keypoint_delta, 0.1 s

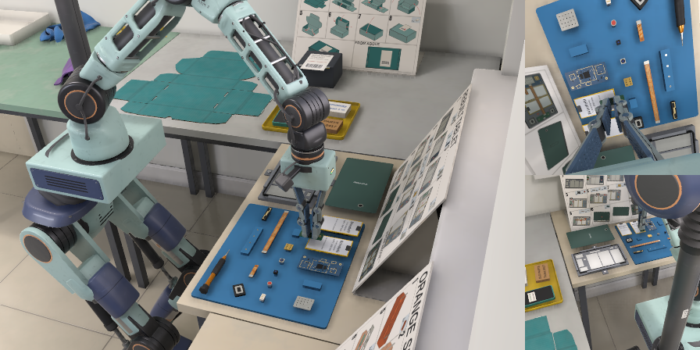R 40 807 962, 0 100 -1, -93 1 38, 8. Base. Camera 1642, -4 57 82, 100 8 0

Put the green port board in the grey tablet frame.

R504499554494500504503500500
